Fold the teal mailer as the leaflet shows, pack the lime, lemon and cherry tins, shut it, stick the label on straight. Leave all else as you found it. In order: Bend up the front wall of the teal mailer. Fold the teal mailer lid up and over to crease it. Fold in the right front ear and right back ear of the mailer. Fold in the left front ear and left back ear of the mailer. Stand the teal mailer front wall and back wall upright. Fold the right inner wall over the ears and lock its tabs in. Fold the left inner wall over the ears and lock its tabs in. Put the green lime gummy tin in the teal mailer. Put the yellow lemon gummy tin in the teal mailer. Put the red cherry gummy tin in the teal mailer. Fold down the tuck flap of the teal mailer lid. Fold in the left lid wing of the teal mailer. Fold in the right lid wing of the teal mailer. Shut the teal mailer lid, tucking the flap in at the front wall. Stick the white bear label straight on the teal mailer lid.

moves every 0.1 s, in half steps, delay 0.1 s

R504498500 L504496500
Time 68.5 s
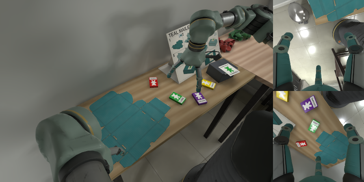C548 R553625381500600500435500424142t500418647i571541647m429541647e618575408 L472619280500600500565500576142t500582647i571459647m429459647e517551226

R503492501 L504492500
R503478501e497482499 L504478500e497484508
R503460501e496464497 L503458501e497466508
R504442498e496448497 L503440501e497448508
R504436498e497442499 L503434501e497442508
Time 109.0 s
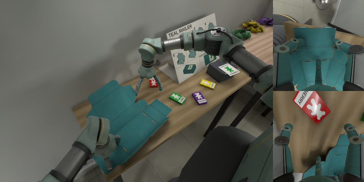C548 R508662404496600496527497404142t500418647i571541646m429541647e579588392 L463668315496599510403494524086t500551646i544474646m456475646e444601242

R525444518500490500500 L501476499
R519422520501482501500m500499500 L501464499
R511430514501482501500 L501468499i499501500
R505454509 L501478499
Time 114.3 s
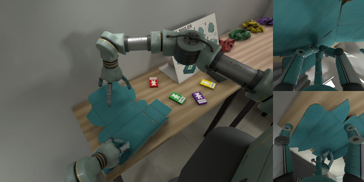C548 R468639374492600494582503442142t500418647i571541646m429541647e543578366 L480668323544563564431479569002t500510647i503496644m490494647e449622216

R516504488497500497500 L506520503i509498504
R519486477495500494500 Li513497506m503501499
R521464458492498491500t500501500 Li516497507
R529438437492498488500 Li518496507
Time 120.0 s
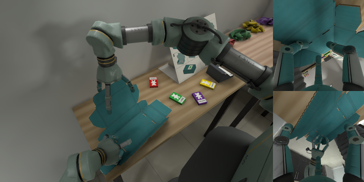C548 R472621354502599486582491443142t500418647i571541646m429541647e543566362 L478663322535574558425485565061t500538647i535477645m469482647e447616218

R589468583476526515500 L477472481451468516500i527486494
R624488608464536517500 L476480484451468516500i517492497
R638504612458540520500 L478488488453468517500i495504504
R641526600455544523500 L475500485454468516500i482511507
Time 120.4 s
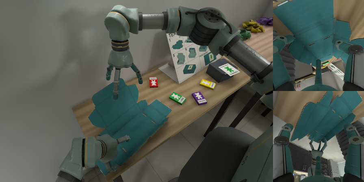C548 R484616366492596475575489434142t500418647i571541646m429541647e556564374 L473660318521589542416494554103t500551647i566461639m456475646e444607225

R638554573453546523500 L474512484454468516500i480512506
R629586541451548524500 L474520481454470516500
R617612511453546523500 L474524484454470516500i493505501
R601632482455544523500 L474526484454470516500
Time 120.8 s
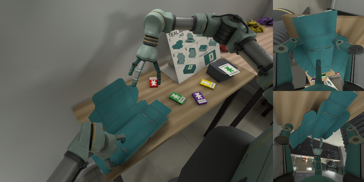C548 R503625377472586457559479422142t500418647i571541646m429541647e587577394 L468663316508597521408499540088t500551647i546473646m456475646e443602234

R587642462458540520500 L476524487459472514500
R577646450460538519500 L485516490
R565630452466534516500 L492508494486490505500
R544588465477524511500
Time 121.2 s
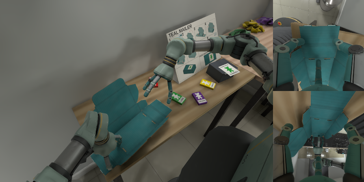C548 R515644373455572448545468417142t500418647i571541646m429541647e612600398 L465666314500600502404499528086t500551647i544475646m456475646e444598245

R525544480
hold
R502502496
hold
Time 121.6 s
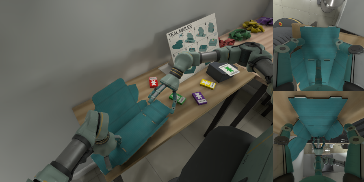C548 R521655369446565446538462416142t500418647i571541646m429541647e623609396 L464667313499600500403499526086t500551647i544475646m456475646e444598246

hold
hold
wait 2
R499496496 L499498496
hold
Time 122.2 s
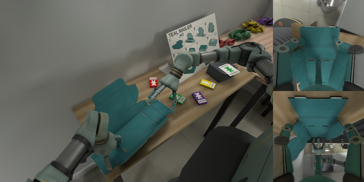C548 R521655369446565446538462416142t500418647i571541646m429541647e623609396 L464667313499600500403499526086t500551647i544475646m456475646e444598246

hold
R502496496
hold
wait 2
Rt500499500i501500500m500501500
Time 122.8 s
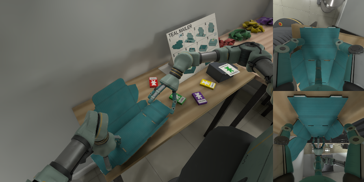C548 R520655369446565446538462416142t500418647i571541646m429541647e622609396 L464667313499600500403499526086t500551647i544475646m456475646e444598246

Rt500493496i506503497m494504497 L500498497
Rt500484490i515508491m485509491
Rt500478484i520512485m480512485
Rt500481484i518511485m482510485
Rt500489490
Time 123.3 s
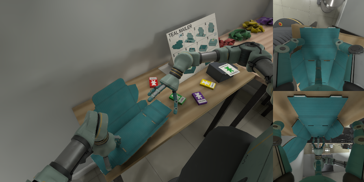C548 R520655369446565446538462416142t500402637i584548639m416549639e622609396 L464667313499600500403499526086t500551647i544475646m456475646e444598246

hold
hold
hold
R492504488t500501501i501500500m501500501 L501502499
R484512480 L501508499
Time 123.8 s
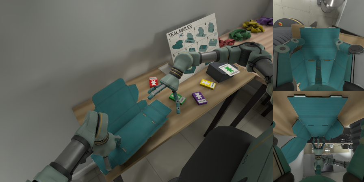C548 R520655369446565446538462416142t500391627i594555630m405555629e622609396 L464667313499600500403499526086t500551647i544475646m456475646e444598246

R477518472500502500500 L500514500500502500500
R474518470 L500516500
R474512470i499500500 L500514500
R474508470 L501510499
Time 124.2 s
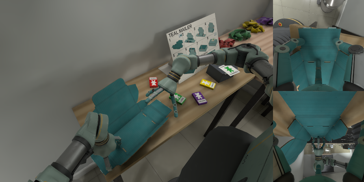C548 R517657365446565446538462416142t500392628i595555630m406555630e620610396 L464669313499600500404499527086t500551647i544475646m456474646e444599246

R475502471 L500510497
R475500474 L500512497
R475498474 Li499500501
R477498475e472498499 L500512497m499500501
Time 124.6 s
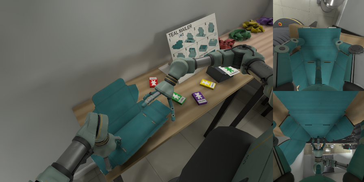C548 R513658361446565446538462416142t500392628i594555630m406555630e615611397 L464669313500600500404500527086t500551647i545475646m457475646e445600246

R482498481 Li499500501
Lm498500501
hold
hold
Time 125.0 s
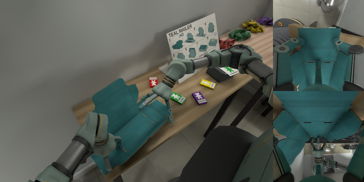C548 R510658358446565446537462416142t500392628i594555630m406555630e612611396 L464669313500600500404500527086t500551647i545474646m457474646e445599246

R500498497 Li498500502m498500502
hold
Rt500504503i496497503m503498502 Lm497500502
R499498499501500499500t500512509i489493508m510494507 Lm497500501
R500498500503500497500t500499499i489493508
R501498501504500496500i501501499m509495506 Lm496500501
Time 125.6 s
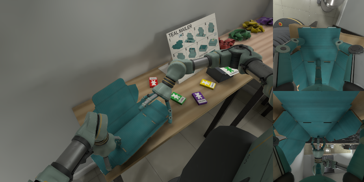C548 R510658358446565447537462415142t500396631i590552633m410552633e612611396 L464669313500600500404500527086t500551647i545475647m457475647e445599246

R503496500504500496500m508495506
R504496502506500495500m511493508 Li497500500m496500500
R504496502506500495500m510494508
R506496503506500495500m510495505 Lm496500500
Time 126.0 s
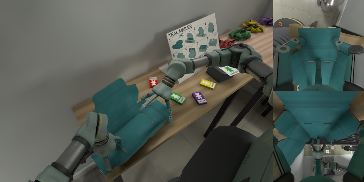C548 R511658358447567448537463415142t500392628i590552633m419546640e611610397 L464669313500600500404500527086t500551647i545475647m457475647e445599246

R506496503506500495500m511494503 L500514497500500503500
Rm510494501 Lm496500501
R503496503504500496500m511494500
R503498503504500496500m510494500
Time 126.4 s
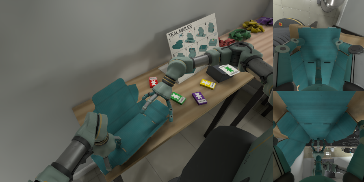C548 R512658359449570450535464414142t500392628i590552632m435538647e611608397 L464669313500600500404500527086t500551647i544474646m456474646e445599246

R501498501506500495500t500505504i492495506m507496502
R500500500506500495500t500518511i474485514m525485502
R500500497506500495500t500506505i495497504m502499499
R499502499506500495500t500501501i498498501m499500499
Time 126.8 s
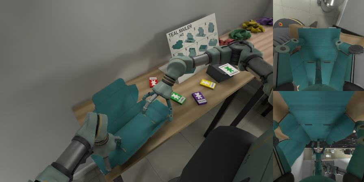C548 R512658360451573452535466413142t500399633i582547638m449529649e610606397 L464669313500600500404500527086t500551647i544474646m456474646e445599246

R500502497506500495500t500510505i485491506m513492498 Lm495500501
R499502499506500495500t500526510i460477510m536479492
R501502499504500496500t500531510i454473507m542476487
Rt500524506m526485490
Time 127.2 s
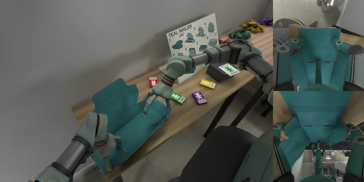C548 R512659360453575454534467412118t500412640i564537646m467519646e609605397 L464669313500600500404500527086t500551647i544474646m456475646e445599246

R499500499t500540504i464478490m524486485
Rt500535500i479486492m514493494
Rt500523498i493494496m505497502
Rt500512497i504501502m500500509
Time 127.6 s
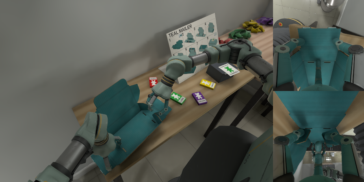C548 R512659360454576455533468411031t500455647i521511643m501499631e608605398 L464669313500600500404500527086t500551647i544474646m456474646e445599246

Rt500505499i506503504m500500509
Rt500502500i505504503m501500506
Rt500502500i500502501m503498502
R500498497501500499500m502499501
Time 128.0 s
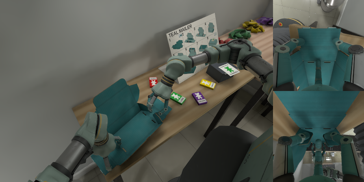C548 R512659360454576455533468411027t500464645i526512645m501500641e608605398 L464669313500600500404500527086t500551647i544474646m456474646e445599246

Rt500501500i498502500m501500501
Lm494500502
Rt500500501m499500502
Rt500499501
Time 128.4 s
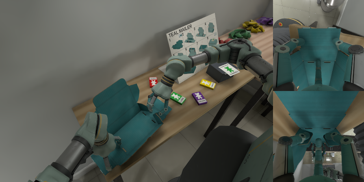C548 R512659360454577456533468411029t500464645i526514646m502499644e608604398 L464669313500600500404500527086t500551647i544474646m456474646e445599246

Ri500501501m499500501 Lm494500501
hold
Li498501501
hold
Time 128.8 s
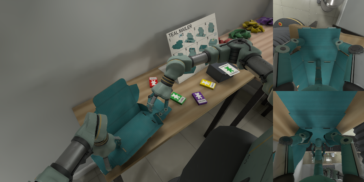C548 R512659360454577456533468411029t500463646i526514646m501499645e608604398 L464669313501600500404500527086t500551647i544474647m456474647e445599246

R490496493504498493500
R476492484515496483500
R460490472526494472500t500498500i501501500m499501500
R452494460532496467500t500497500i503502500m497502500
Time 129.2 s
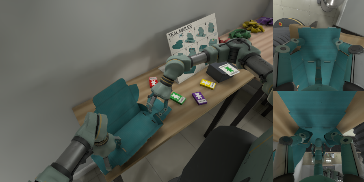C548 R511659359457579457533469411029t500463646i526515647m501499645e605603398 L464669313500600500404500527086t500551647i544475647m456475647e445599246

R446500452538498464500t500495500i504502500m496502500 Lm493500500
R448510448538500464500t500491500i506504500m489506501
R452518452536500466500t500482500i514509499m475515501
R460524461531500471500t500473499i522515498m462522501
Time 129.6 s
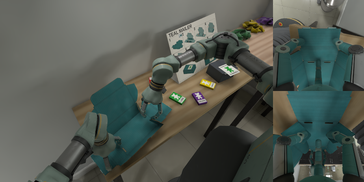C548 R505659354471590469531478407036t500459646i531516647m498501645e585594395 L464669313501600500404501527086t500551647i544474647m456475647e445599246

R473526471523500478500t500465497i530520497m458525501 L501514499
R482528481519500485500t500469495i530520495m467519500
R492522488t500477494i523515494
R496512496506500495500t500488496i514509495m491505499
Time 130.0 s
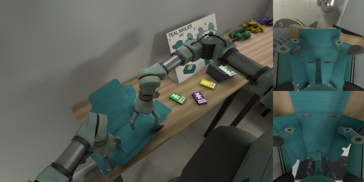C548 R499663348486598485528489405121t500421645i561536645m452528648e569589388 L464669313501600500404501527086t500551647i543474647m455474646e445599247

R501492499t500497499i508505498
R504468502t500521505i491495503 Li499501501
R507442504499500501500i487492505 L501500499
R508424509496500504500t500515503 L501474499i500501501
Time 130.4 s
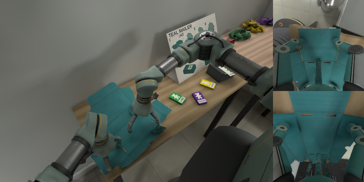C548 R499664348488599488528491404138t500415643i571542642m444532647e566588387 L464669313500600500404501527086t500551647i543474647m456475646e445599247

R522428523t500504501i491495502 L501452499509500495500i500501500m495500501
R541448541501500499500 L503436497522498482500m499500501
R562472557507500493500t500501500e552464520 L504436496536498466500m504500500
R574486567512500489500t500503500 L504452493548498452500i501499500m505500500
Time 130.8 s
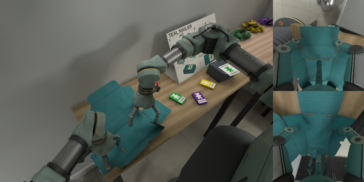C548 R500654350487598486528490405119t500430646i558534646m444533647e571582389 L464666313501600501404501527089t500551647i543475647m450475647e444597244

R576494572515500486500t500504500 L502466493555498445500m504500499
R576496574515500486500t500504501i494496501m506497501 L500476494560498441500
R576496574515500486500t500509501i486492501m513492501 L499478496561496440500
R577496576515500486500t500501500i501500500m499500500 L500478497563496438500
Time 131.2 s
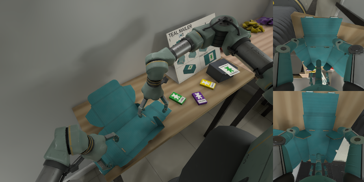C548 R511652360492599492528494404115t500434647i556533647m444533647e580577392 L465659313525594525406518529086t500551647i544475647m455475647e444604226

R566496564512500489500m494503499 L500482497552496448500
R544498541509500492500 L499486499535496467500
hold
hold
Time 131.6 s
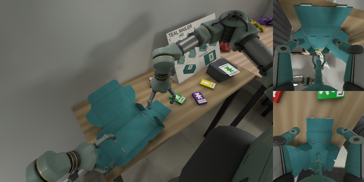C548 R522652372499600499527500404111t500436647i555532647m445532647e588574394 L465655314552568553414537536086t500551647i544475647m456475646e447614213

L503498500
R503498500
hold
hold
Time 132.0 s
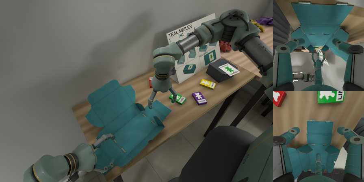C548 R523652373500600500527500404113t500436647i556532647m444532646e588574394 L465655314553565555415538537086t500551647i544475647m456475646e448614212

hold
hold
R503498500
R504498502 L504498502
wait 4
